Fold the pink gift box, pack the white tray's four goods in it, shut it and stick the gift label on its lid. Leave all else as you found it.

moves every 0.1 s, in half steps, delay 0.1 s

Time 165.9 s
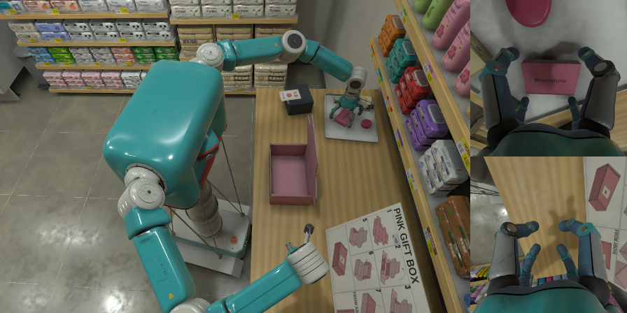C557 R535716296505598520548515414044t500471623i529500623m500529623r471500623e467681257 L612753464504600500506500400111t500563623i562500623m500438623r438500623e544674481

L498504502
L498502502
hold
Lr499500500
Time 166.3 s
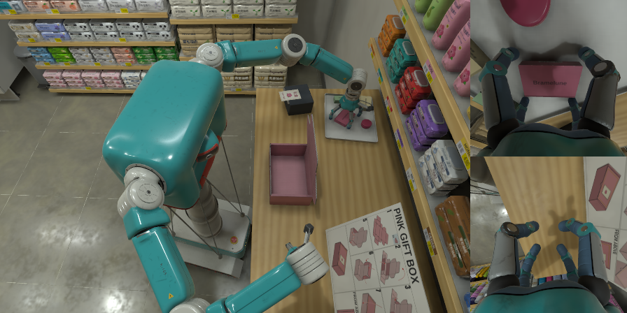C557 R534716296505598520548515414044t500471623i529500623m500529623r471500623e467681257 L612754464503600500506500400111t500563623i562500623m500438623r438500623e544675481

hold
L498502502
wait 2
L498496502t500495500i495500500m500505500r505500500
hold
Lt500495500i495500500m500505500r505500500
L500496500i495500500m500505500r505500500
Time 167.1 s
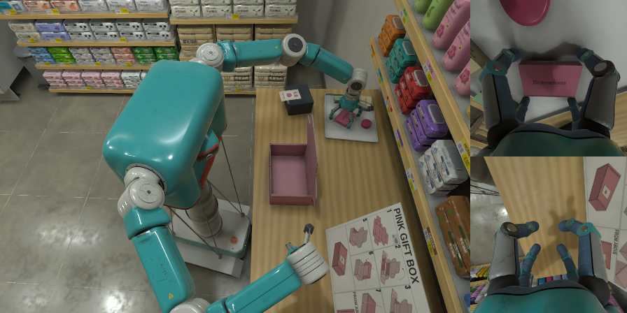C557 R535716296505598520548515414044t500471623i529500623m500529623r471500623e467681257 L612754464503600500506500400103t500559623i558500623m500442623r441500623e544675481

Lt500498500i495500500m500506500r505500500
Lt500498500i495500500r505500500
Lt500497500i495500500m500506500r505500500
Lt500497500i495500500m500505500r505500500
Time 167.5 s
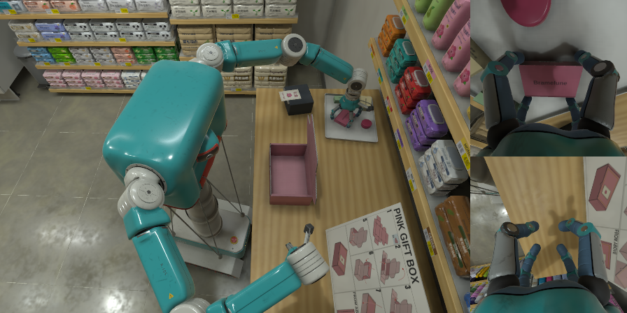C557 R535716296505598520548515414044t500471623i529500623m500529623r471500623e467681257 L612754464504600500506500400095t500556623i553500623m500447623r446500623e544675481

Lt500496500i495500500m500506500r505500500
Lt500496500i495500500m500505500r505500500
Lt500496500i499500500m500501500r505500500
Lt500496500r505500500
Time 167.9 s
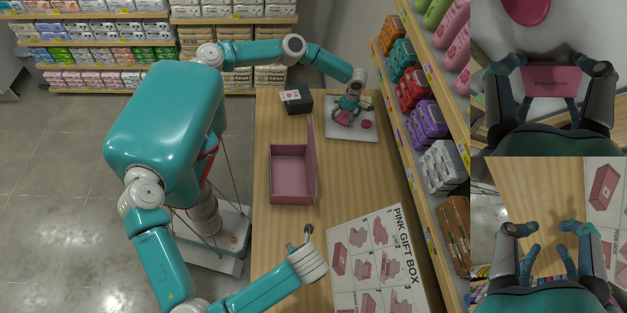C557 R535716296505598520548515414044t500471623i529500623m500529623r471500623e467681257 L612754464504600500506500400086t500552623i549500623m500452623r452500623e544675481

Lt500501500i499500500m500501500r501500500
Lt500497500i492500500m500508500r506500500
Lt500493500i486500499m500514499r511500499
Lt500490500i483500499m500516499r515500499
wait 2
L496494500
L490476501
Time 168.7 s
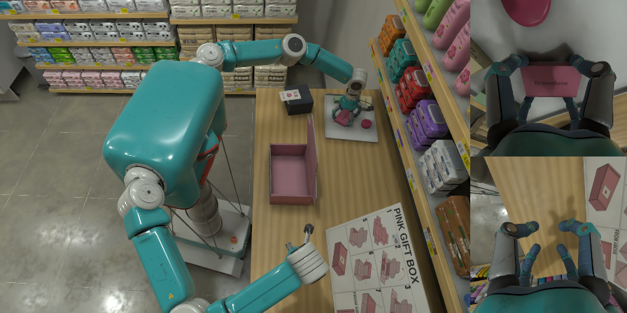C557 R535716296505598520548515414044t500471623i529500623m500529623r471500623e467681257 L612753464504600500506500400082t500549623i547500623m500454623r455500623e544675481

L478454499
L456436498498504500500
L430428497498510500500
L406430494500518500500
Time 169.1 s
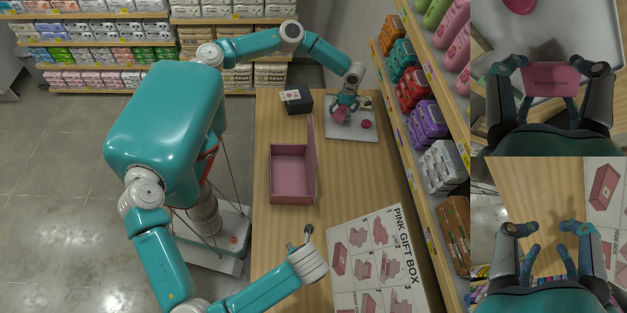C557 R535716296505598520548515414044t500471623i529500623m500529623r471500623e467681257 L603741463504600499503499400082t500549623i547500623m500454623r455500623e539662494

L388436492500524500500
L376448490500528502500
L367460487500534502500
L367472481500540500500e445466552
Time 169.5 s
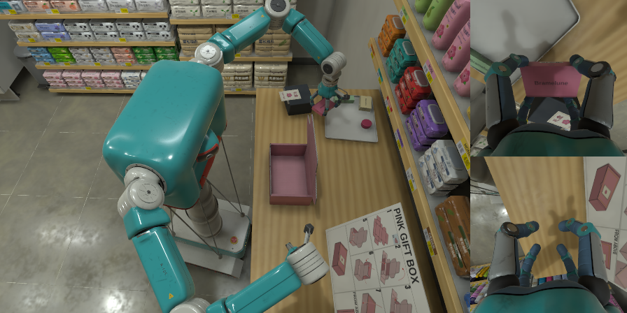C557 R535716296505598520548515414044t500471623i529500623m500529623r471500623e467681258 L577730461504600499482500402082t500549623i547500623m500454623r455500623e527651511

L374482474500540502500e457474537
L383490451500542502500
L393496422500544502500
L408498396500540502500
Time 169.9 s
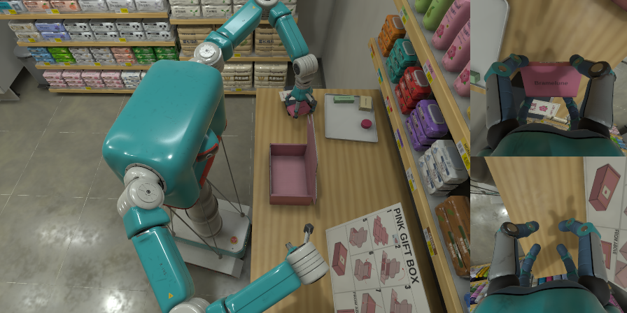C557 R534716296505598520548515414044t500471623i529500623m500529623r471500623e467680257 L551728451504600497452499412082t500549623i547500623m500454623r455500623e522647514

L425498378500536500500m501514498e569502420
L448498368500530500500m501514498e578500391
L473496364500522502500m501514498
L488498355500516502500m501514498
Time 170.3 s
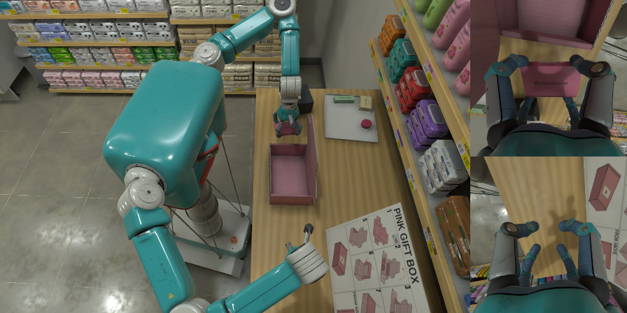C557 R534716296505598520548515414044t500471623i529500623m500529623r471500623e467681257 L540728422503600497433500426082t500549623i547500623m500454623r455500623e538648492

L493500346500514500500m501514498
L491500348498512500500m502514498
L491502362498510500500m502514498e515512365
L495510393m502514498e505518396
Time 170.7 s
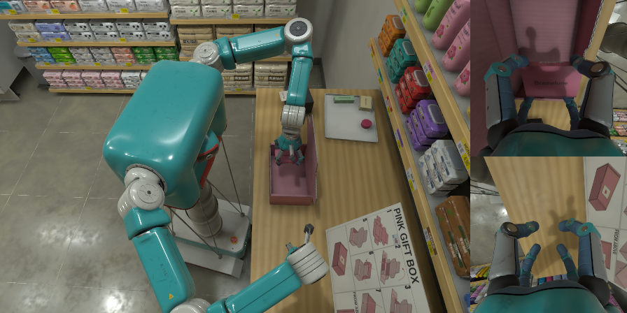C557 R535716296505598520548515414044t500471623i529500623m500529623r471500623e467681257 L538729390502600497426500432081t500549623i547500623m500454623r455500623e546652460

L499524425500504500500m502514498e501528428
L503552458m502514498e500538452
L504582482m502514498
L501588494m502514498
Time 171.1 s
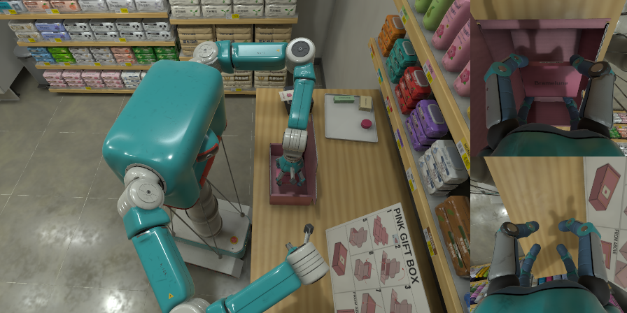C557 R534716296505598520548515414044t500471623i529500623m500529623r471500623e467681257 L539741378502600498425500434081t500549623i547500623m500454623r455500623e546660447

L498574500m502514498
L498552502m502514498
L498532502m502514498
L498516500m502514498
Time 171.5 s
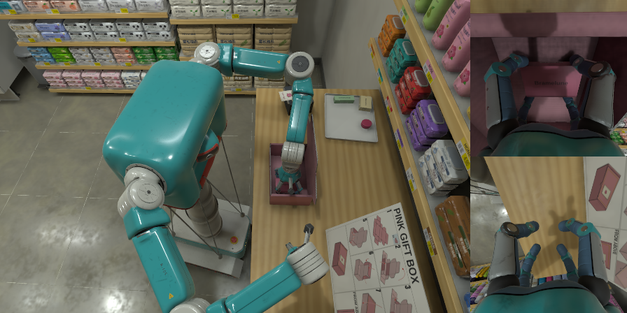C557 R535716296505598520548515414044t500471623i529500623m500529623r471500623e467681257 L539754378502600497425500434081t500549623i547500623m500454623r455500623e546669445

Lm502514498
Lm502514498
Lm502514498
L500498500m502514498
Lm502514498
Lm502514498
Lm502514498
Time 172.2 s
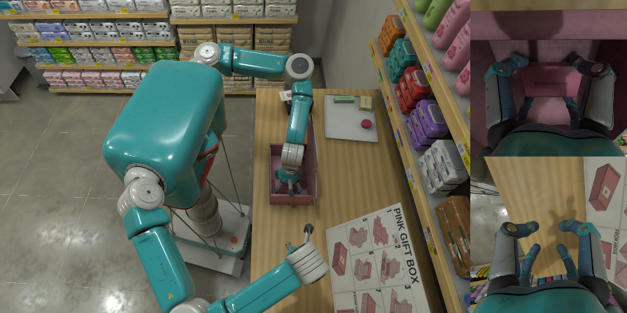C557 R534716296505598520548515414044t500471623i529500623m500529623r471500623e467681257 L539754378502600497425500434081t500549623i547500623m500454623r455500623e546669445

Lm503514498
Lm503514498
Lm503514498
Lm503514498
L498498502m503514498
Lt500495500i491500500m502508500r508500500
Lt500499500i498500500m500501500r501500500
Lt500501500i501500500m500499500r499500500
Lt500503500i502500500m500498500r497500500
Lt500504500i503500500m500497500r497500500
Lt500506500i506500500m500492500r491500500
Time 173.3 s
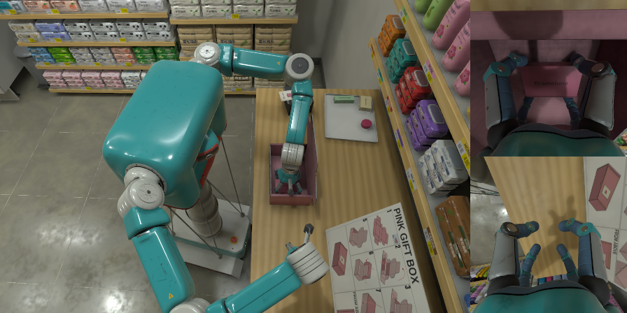C557 R534716296505598520548515414044t500471623i529500623m500529623r471500623e467681257 L539754378502600497425500434086t500551623i550500623m500452623r453500623e546669445

Lt500507500i508500500m500490500r489500500
Lt500503500i505500500m500493500r488500500
Lm500498500r490500499
Lt500499500r492500499
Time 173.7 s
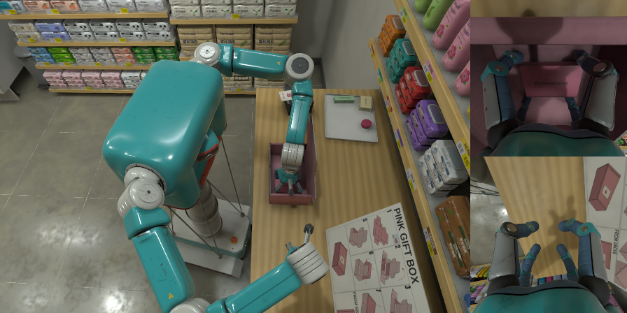C557 R535716296505598520548515414044t500471623i529500623m500529623r471500623e467681257 L539754378502600497425500434101t500558624i556500623m500443623r444500623e546669445

hold
L498500500r501500500
L498492500r504500501
L498474502r506500501
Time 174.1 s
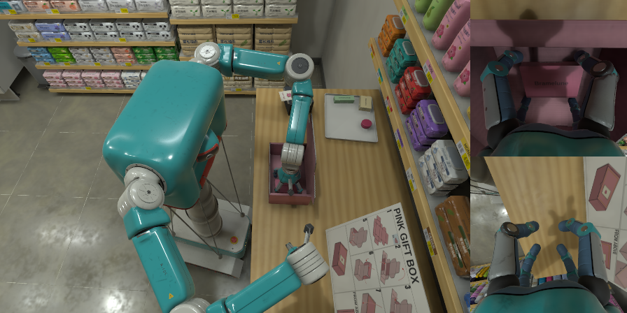C557 R534716296505598520548515414044t500471623i529500623m500529623r471500623e467681257 L539754378502600497425500434099t500557624i556500623m500444623r439500622e546669445

L500452502
L498438502
L496426503r501500500
L493414507
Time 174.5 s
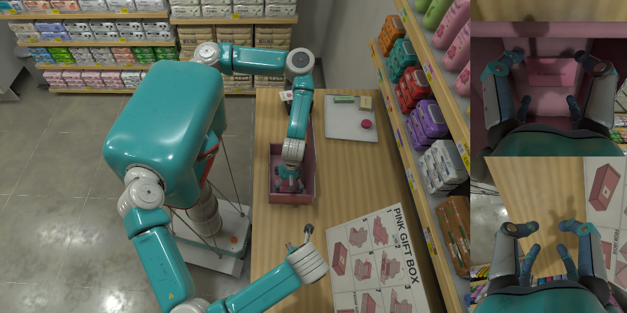C557 R535716296505598520548515414044t500471623i529500623m500529623r471500623e467681257 L539744378502600497425500434099t500557624i556500623m500444623r444500623e546661448

L493420509
L495456505
L498488502
hold
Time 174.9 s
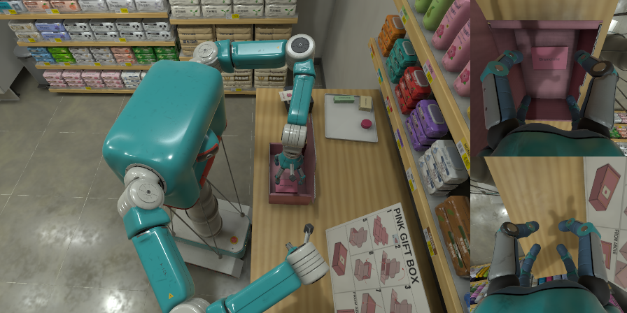C557 R534716296505598520548515414044t500471623i529500623m500529623r471500623e467681257 L538731380502600497425500434100t500557624i556500623m500444623r444500623e546655450

hold
hold
hold
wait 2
L500494566500500502500t500494500i494500500m500507500r506500500
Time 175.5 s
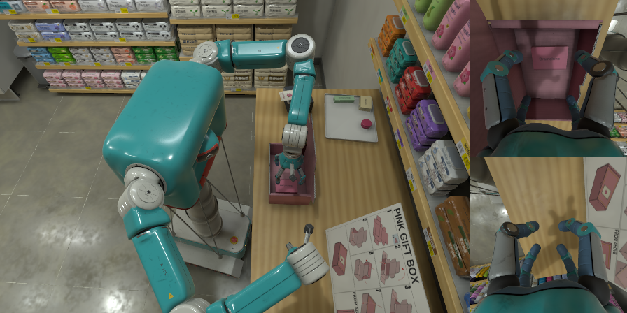C557 R535716296505598520548515414044t500471623i529500623m500529623r471500623e467681257 L538731380502600497425500434100t500557624i556500623m500444623r444500623e546655450

L504488631502500502500t500488500i489500500m500512500r512500500
L505486654502500502500i489500500m500512500e486474643
L503488650504500502500t500492500i489500500m500512500r512500500e471472635
L504488642i488500500m500512500r512500500
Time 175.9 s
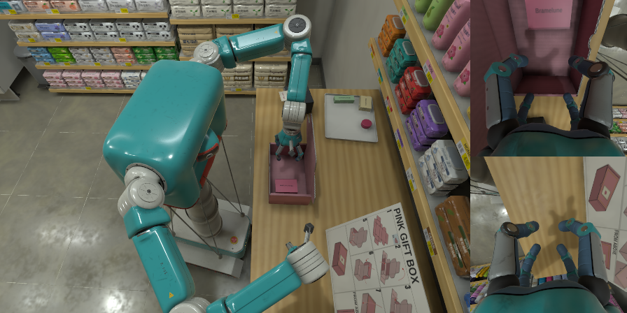C557 R535716296505598520548515414044t500471623i529500623m500529623r471500623e467681257 L540729410500600498425499434076t500545624i545500623m500456623r455500623e543650479

L509492640504500500500t500496500i490500500m500505500r505500500
L525494640502500496500t500495500i495500500m500505500r505500500
L545494639501500494500i497500500m500503500r503500500
L566494631501500494500t500495500
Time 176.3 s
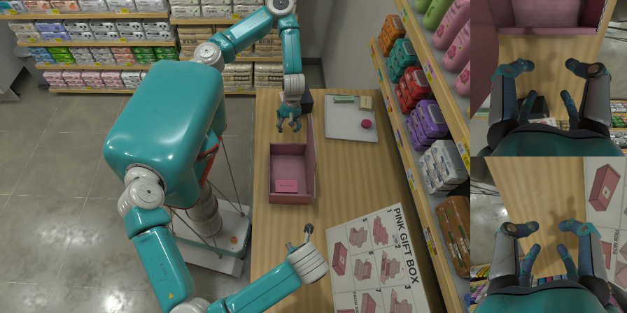C557 R534716296505598520548515414044t500471623i529500623m500529623r471500623e467681257 L546728441502600499425501434064t500540624i537500623m500463623r462500623e528648508

L583496625501500492500t500497499i496500499m500503499r503500499e435494564
L592498616501500490500t500494498i491500498m500508498r509500498e450494544
L597500609500500486500t500498499i497500499m500503499r503500499e466502528
L606506600500500484500t500495499i494500499m500507499r507500499e484508516
